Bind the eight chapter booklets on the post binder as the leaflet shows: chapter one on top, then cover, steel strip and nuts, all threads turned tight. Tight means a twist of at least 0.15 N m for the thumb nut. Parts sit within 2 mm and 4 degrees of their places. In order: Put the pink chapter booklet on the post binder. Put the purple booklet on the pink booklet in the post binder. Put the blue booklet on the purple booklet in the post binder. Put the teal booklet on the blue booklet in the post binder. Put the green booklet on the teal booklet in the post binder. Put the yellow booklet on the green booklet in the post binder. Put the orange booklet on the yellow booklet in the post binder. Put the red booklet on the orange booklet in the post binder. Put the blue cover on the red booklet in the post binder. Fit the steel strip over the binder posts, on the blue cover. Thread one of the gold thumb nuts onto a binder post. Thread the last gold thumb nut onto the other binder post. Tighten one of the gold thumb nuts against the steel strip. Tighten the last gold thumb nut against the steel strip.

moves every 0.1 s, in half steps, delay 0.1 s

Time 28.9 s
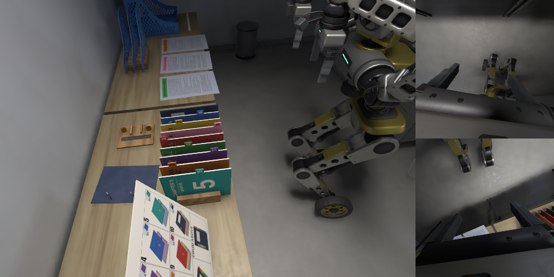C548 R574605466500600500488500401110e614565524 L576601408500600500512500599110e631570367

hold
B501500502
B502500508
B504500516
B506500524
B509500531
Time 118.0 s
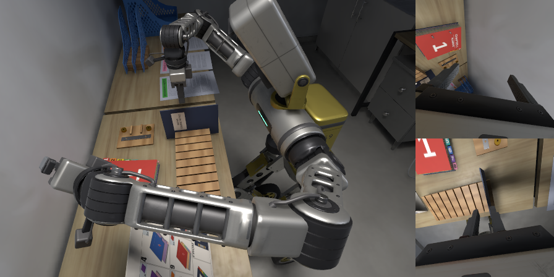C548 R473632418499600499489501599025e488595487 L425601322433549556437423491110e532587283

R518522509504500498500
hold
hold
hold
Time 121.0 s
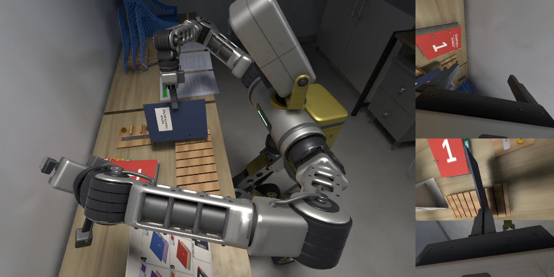C548 R462635409502593462492538592002e488607494 L425601322433549556437423491110e532587283

R452518470464504498500
R450518469464504498500
R448518469464504498500
R446520469464502498500e494530502
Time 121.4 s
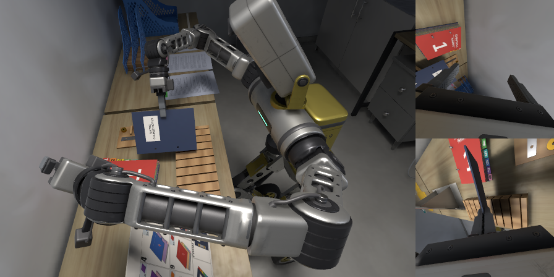C548 R451639403502579439494561579002e487615496 L425601322433549556437423491110e532587283

R444520467464502498500
R442522467464504498500
R442524467464504498500
R440524465464504500500
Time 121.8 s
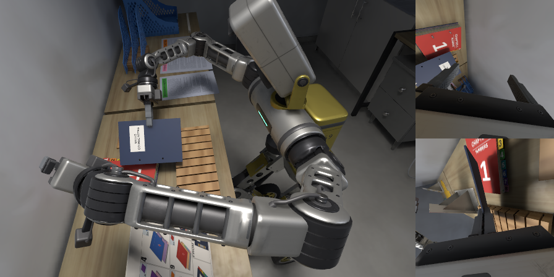C548 R439644396502560420497580560002e483622494 L425601322433549556437423491110e532587284

R436524465464504500500
R436526465464502498500
R438528465464502498500
R448538461470504500500
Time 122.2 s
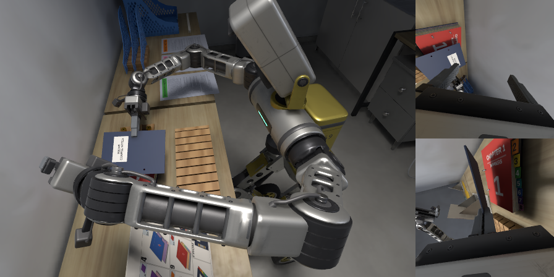C548 R425650388501537407499593537002e477635486 L425601322433549556437423491110e532587284

R460546456476504499500
R478544459484502499500
R490536470492500500500
R497518484
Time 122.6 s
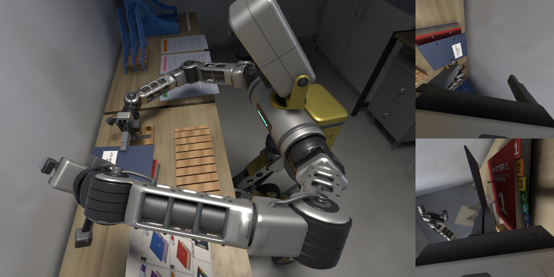C548 R418659380500522402500598522002e474645478 L424601322433549556437423491110e532587284

hold
hold
hold
hold
hold
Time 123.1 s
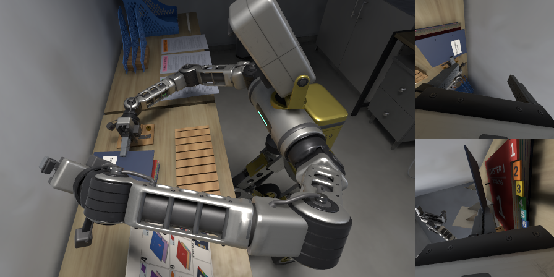C548 R418660378499521402500598521002e474645477 L425601322433549556437423491110e532587283

hold
R500506502498500500500
R502512502
R502516502
R500514500
R500516500
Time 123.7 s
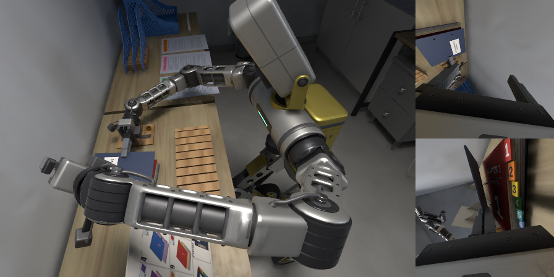C548 R418663379499521402500598521002e474647477 L425601322433549556437423491110e532587283

R500520500500500500510
R500514502500500500509
R500504502
hold
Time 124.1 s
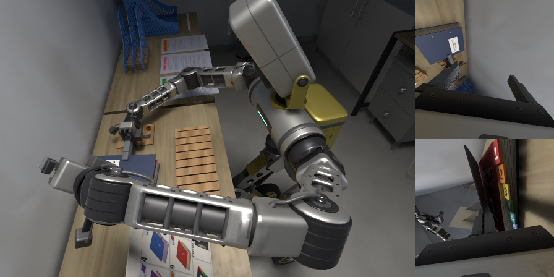C548 R418666379499520402500598520002e475648477 L425601322433549556437423491110e532587283

hold
hold
R500500498502500500510
R500500500
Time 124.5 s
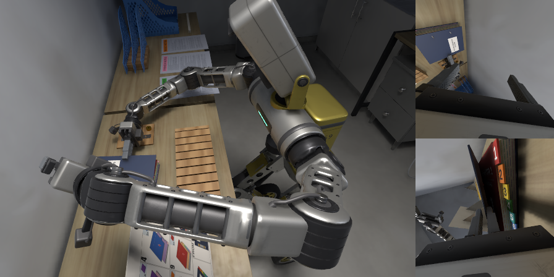C548 R418666379499521402500598521019e475648477 L425601322433549556437423491110e532587283

R500498500500500500500
hold
R500500500500500500511
hold
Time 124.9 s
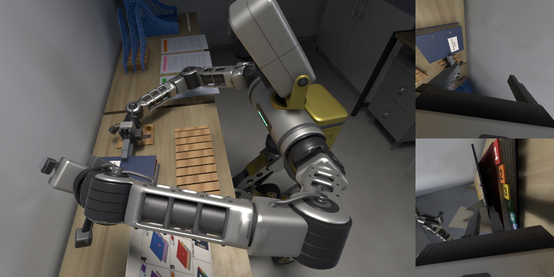C548 R418666379499521402500598521032e475648477 L425601322433549556437423491110e532587284

R500500504
R501500520
R500498536
R500490544
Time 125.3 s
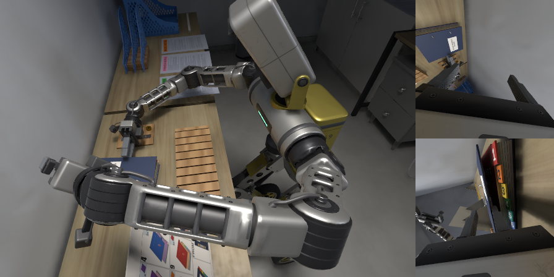C548 R418666383499521402500598521032e476648480 L425601322433549556437423491110e532587283

R500482544
R500476532
R501474518
hold
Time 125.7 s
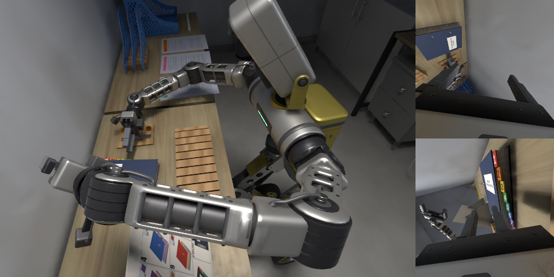C548 R418661390499521402500598521032e478645484 L425601322433549556437423491110e532587283

R500496502
hold
R500500500
L502498500502500500487
R498502506508500502500 L508488500502498504500
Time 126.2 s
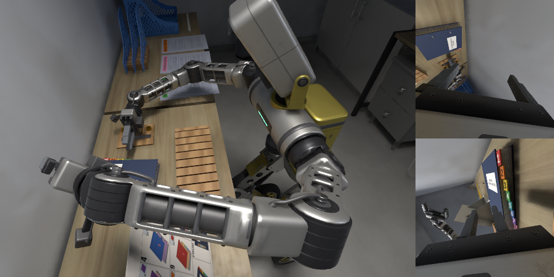C548 R418660390499521402500598521032e478645484 L425601322433549556437423491109e532587283

R499506512520500501500 L518478499504496508466
R499506518532500502500 L532470496507494514500
R499510524540498502500e492444502 L542468494509492518477
R497510528544498504500 L556474491509492518500
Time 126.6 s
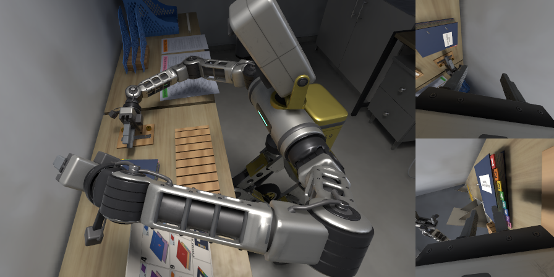C548 R418662394500545411498589545032e477637485 L432594321425538555446417483052e541587279

R496510532546498504500 L566482491509492518482
R496510536546498502500 L570496490509492518500
R496510540546498502500 L570506490509492518487
R496508542546498502500 L568514490509492518500
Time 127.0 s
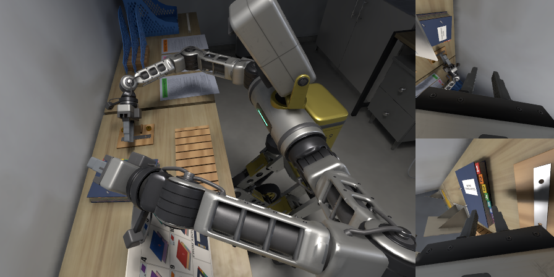C548 R417664402500569428496572569032e475626484 L445593319418525552458413475020e559592271

R494506542546498504500 L566520493509492518489
R494506542546498502500 L564526493509492518500
R496506538546496502500 L562526491509492516500
R498506532540496502500 L550522493507494514500
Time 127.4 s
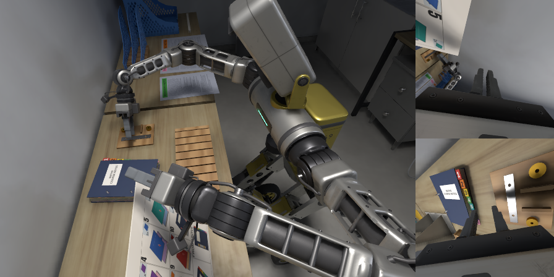C548 R416666411500590456494544589032e473618479 L459598317413510548471410467009e574605266

R497504526534498500500 L538518496507494514500
R497504526534498500500 L530516496507494512491
R497502526540496500500 L526514497505496510500
R499502524542496500500e492468456 L520510497504498508500
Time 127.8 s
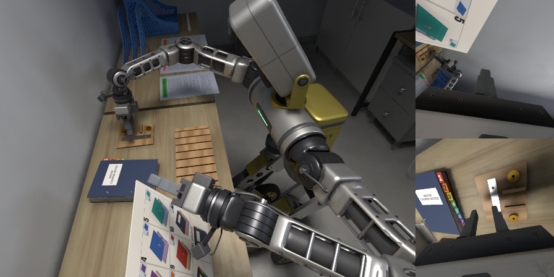C548 R415666417500598481491518598032e471613472 L467601316411500545481409462000e582613266

R499502520534498500500 L510506497502498504500
R499500514524498501500
R498500508
L500502498500500500500
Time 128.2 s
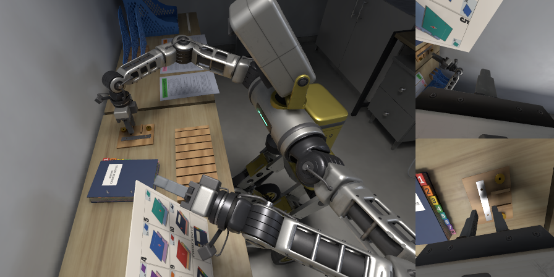C548 R415666420500600500490500599032e470609466 L468602316410498544483410461000e584614266

hold
hold
hold
R498516500
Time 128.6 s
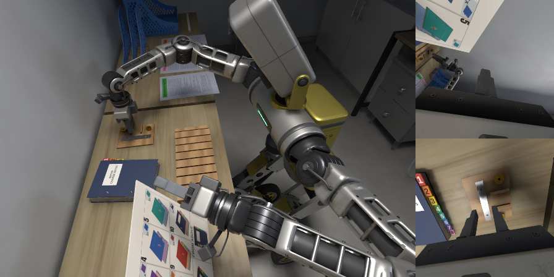C548 R415666420500600500490500599032e470609466 L468602316410498544483410461000e584614266

R494532498
R492546500500502498500
R494548498
R498542498
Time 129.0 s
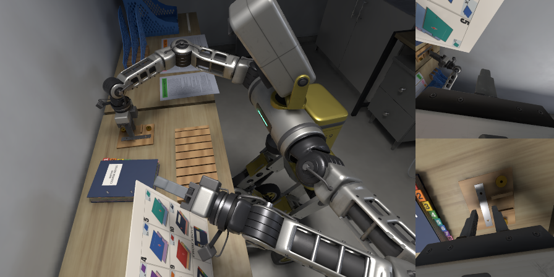C548 R414675420501600500491500600032e469614465 L468602316410498544483410461000e584614266

R500530500
R500520500
R500512500
hold
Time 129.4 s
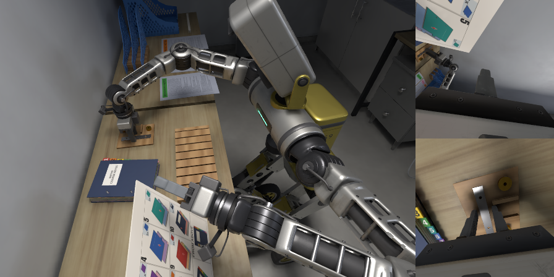C548 R414680420500600500491500600032e468616465 L468602316410498544483409461000e584614266

hold
R500500500500500500468
hold
hold
hold
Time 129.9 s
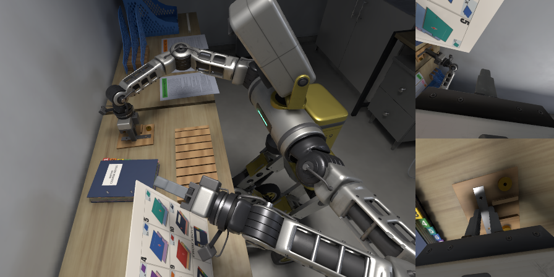C548 R414680420500600500491500600019e468616465 L468602316410498544483409461000e584614266

R500498500
R500480500
R500456498
R503436484
R506426468
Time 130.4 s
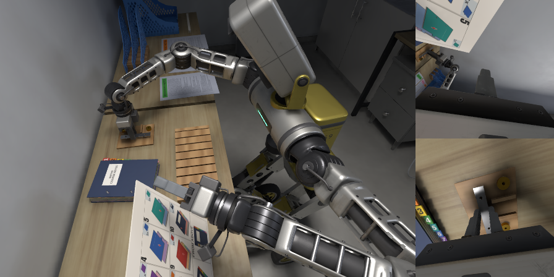C548 R414674419500600500491500600019e469612465 L468602316410498544483409461000e584614266

R507432452
R509444443
R509460449
R506472466
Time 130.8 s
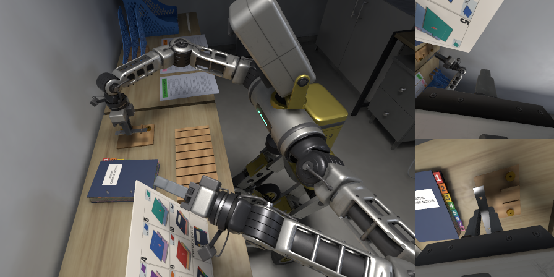C548 R415660409500600500491500600019e468607457 L468602316410498544483410461000e584614266

R503486482
hold
hold
hold
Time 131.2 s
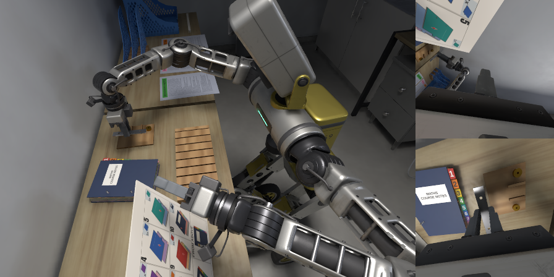C548 R416658405500600500491500600019e468606455 L468602316410498544483409461000e584614266

B501500505
B503500518
R500500498 B507500536
L502500498 B510500551
R500500496 B512501559
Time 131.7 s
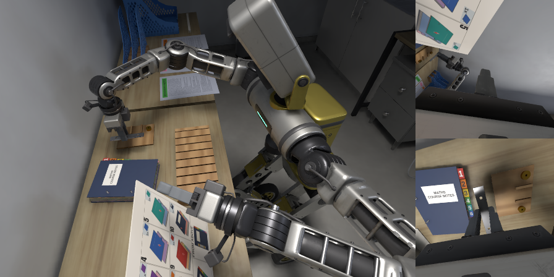C548 R414658394500600500484500599019e460607445 L472602309407498537486409460000e594614268

B512501559
L500500498 B510501553
B508500539
B504500521
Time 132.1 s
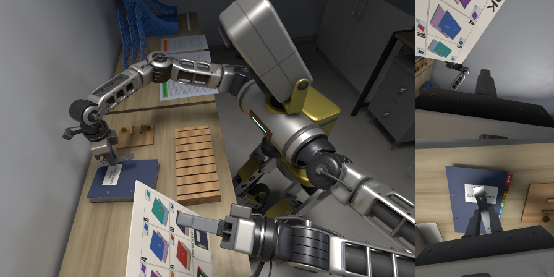C548 R411658367501600500467500595019e450607426 L483602293402498521493410458000e609615273

R499500504 L498500502
L497500503
L500500502
hold
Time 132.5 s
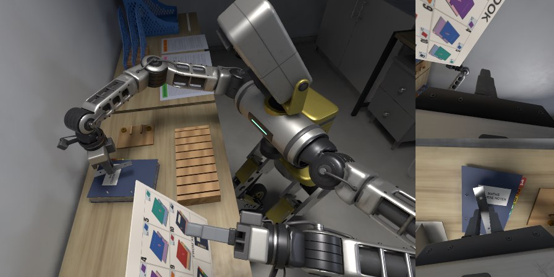C548 R411658364500600500465500594019e449606426 L484602291402498519494409458000e609614273

hold
hold
R507504479500520500500
R513510458500540500500
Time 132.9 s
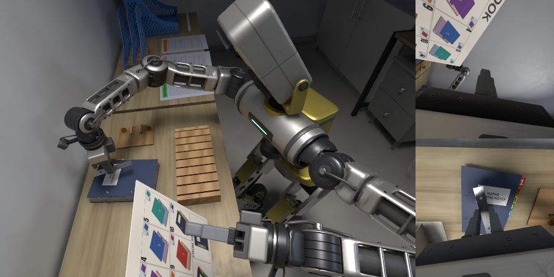C548 R411658364500600500467500594019e449607424 L484602291402498519494409458000e609614273

R518522443500548500500
R519530441500546500500
R515536458500528500500
R506536481
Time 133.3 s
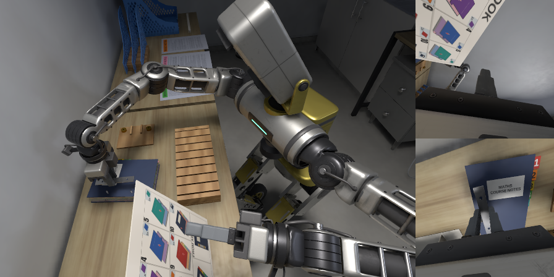C548 R415663352501600500499500600019e450609415 L484602291402498519494409458000e609614273

R501522496
R500508500500500500500
hold
hold
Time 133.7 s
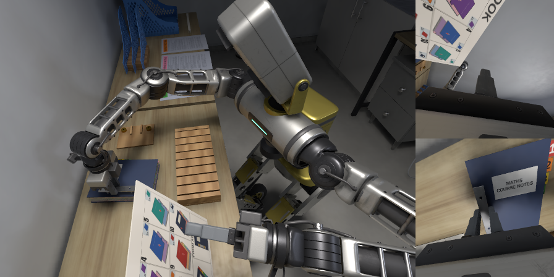C548 R416667351500600500501500600019e450611414 L484602291402498519494409458000e609614273

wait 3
R498498500
R498498500500502500500
R498504498
R500512500
R500514500
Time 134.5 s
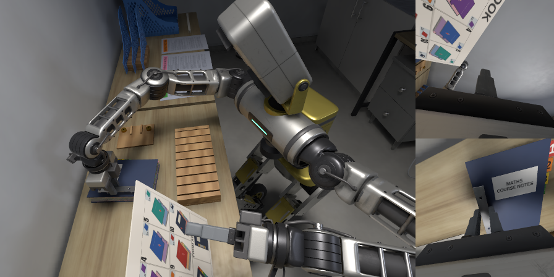C548 R415668351500600500502500600019e450611414 L484602291402498519494410458000e609614273

R500514500
R500516500
R500520500500500500513
hold
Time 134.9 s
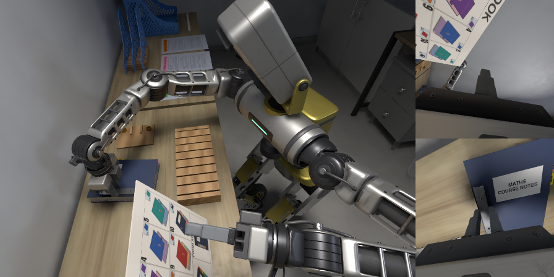C548 R415672351500600500502500600024e450613414 L484602291402498519494409458000e609614273

R500504500
hold
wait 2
R500476500
R505452503500496500500
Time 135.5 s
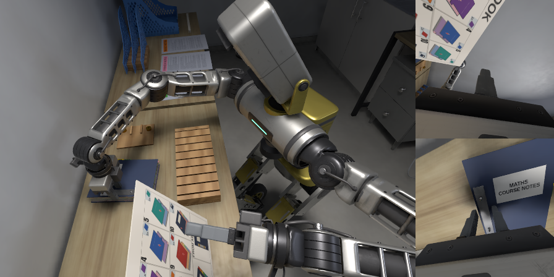C548 R415672351500600500502500600032e450612414 L484602291402498519494409458000e609614273

R528450520500476500500
R552464542500452500500
R570482556500422500500
R579496562500398500500
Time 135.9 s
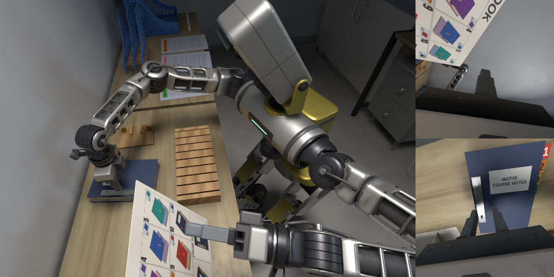C548 R423663357500600500477500597032e449607426 L484602291402498519494409458000e609614273

R582504564500388500500e499494584
R582504566500386498500
R579504570500386498500
R570504576500386500500
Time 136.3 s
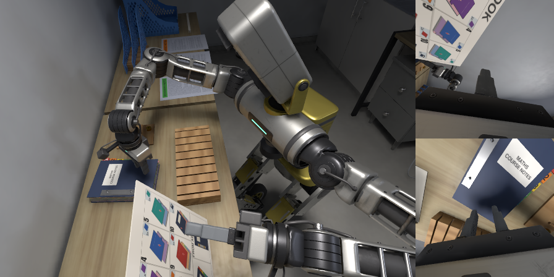C548 R440663370500600500413500550032e449607445 L484602291402498519494409458000e609614273

R551504588500386500500
R530506598502386498500e523522595
R507506602502386498500e531526596
R489504602500388498500e537532594
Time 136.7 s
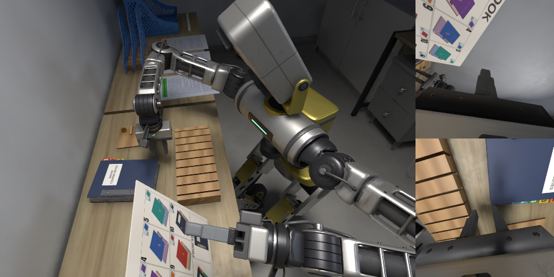C548 R449664392500600500409500458032e454612465 L484602291402498519494409458000e609614273

R471506596500392500500e540534582
R461506588502394500500e538532569
R454504582502398500500e537526557
R451502577502400500500e535518546
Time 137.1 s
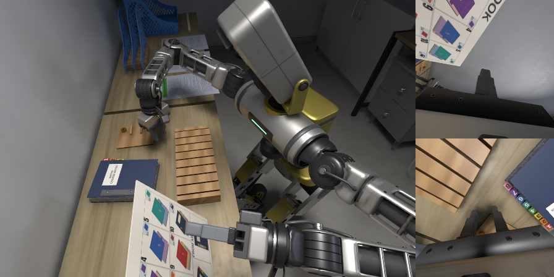C548 R443665410500600499457500410032e462618481 L484602291402498519494409458000e609614273

R450504573502400500500
R447502568500398500500
R448502563500404500500
R459502549502420500500
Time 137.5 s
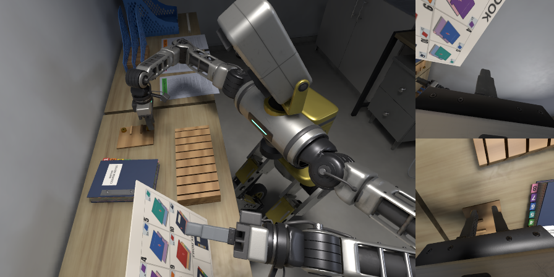C548 R432665425500600499528499404032e468622488 L484602291402498519494409458000e609614273

R473502531502444500500
R485500515500472502500
hold
hold
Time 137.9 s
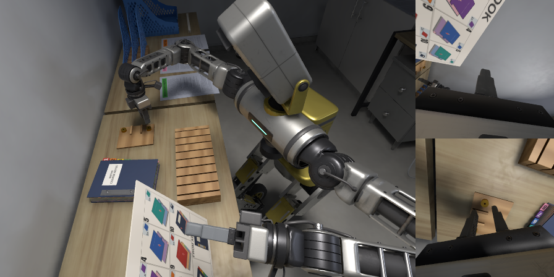C548 R427666431500600499559499419032e469623489 L484602291402498519494409458000e609614273

hold
hold
R502516498
R502532498
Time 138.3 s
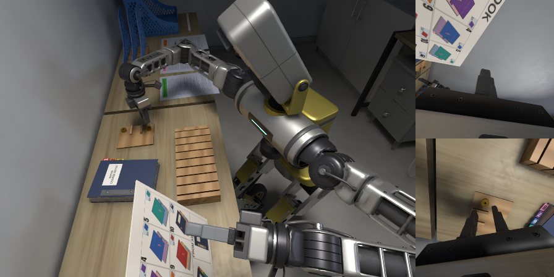C548 R427667431500600499559500419032e469623489 L484602291402498519494409458000e609614273

R500546500502500498500
R500550500
R500542498
R500530500
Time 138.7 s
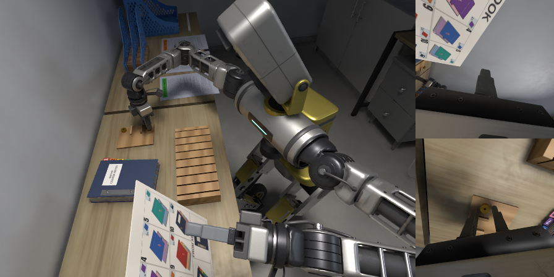C548 R427676431500600501559500419032e469625489 L484602291402498519494409458000e609614273

R500520500
R500512500
hold
hold
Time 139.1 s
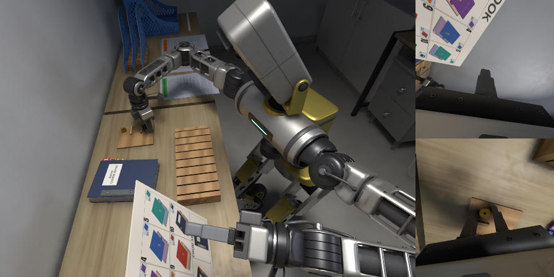C548 R427679431500600500559500419032e469626489 L484602291402498519494409458000e609614273

R500500500500500500468
hold
hold
hold
